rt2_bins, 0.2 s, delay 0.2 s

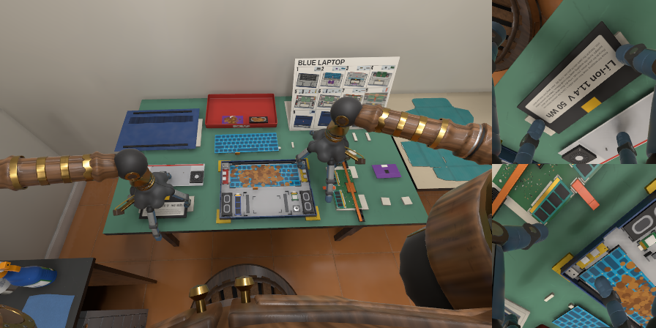R 501 -363 74, 0 0 -100, 14 99 0, 97, tips 0 -58 179, 146 0 158, 0 58 179, -146 0 158. L 462 227 31, 1 0 -100, 15 99 0, 143, tips 0 83 180, 116 0 177, 0 -80 179, -116 0 177. Base. Head -10 58. Camera 104 -13 816, 52 -9 -85, -17 -98 0

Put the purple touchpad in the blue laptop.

0 122 90 128 128 128 128 128 128 128 128 128 128 128 128 128 128 128 128 128 128 128 128 128 128 128 89 128 128 128 128 128 128 128 128 128 128 128 128 128 128 128 128 128
